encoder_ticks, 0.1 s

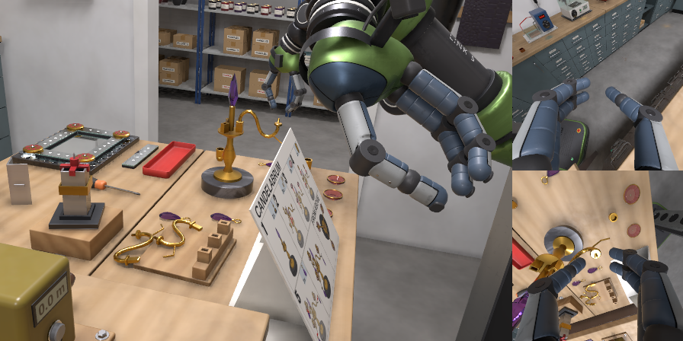R joints 86 3 109 18 -80 155, 148 -650 264, 1 9 -100, -52 85 7, 34, tips 0 -26 146, 12 25 147, -12 25 147. L joints -28 20 106 -59 -104 160, 514 189 468, -20 82 -54, 97 10 -21, 22, tips 0 20 146, 12 -19 147, -12 -19 147. Torso joints 834. Base. Camera 797 408 602, -45 -80 -39, -89 45 9
3027,2079,3283,2258,1140,3816,34,0,-26,146,12,25,147,-12,25,147,1726,2275,3250,1376,859,3864,22,0,20,146,12,-19,147,-12,-19,147,834,0,0,2048

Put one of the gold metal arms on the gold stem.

3022,2076,3274,2256,1153,3816,34,0,-26,146,12,24,146,-12,24,146,1726,2275,3250,1377,859,3864,22,0,20,146,12,-19,147,-12,-19,147,834,0,0,2048
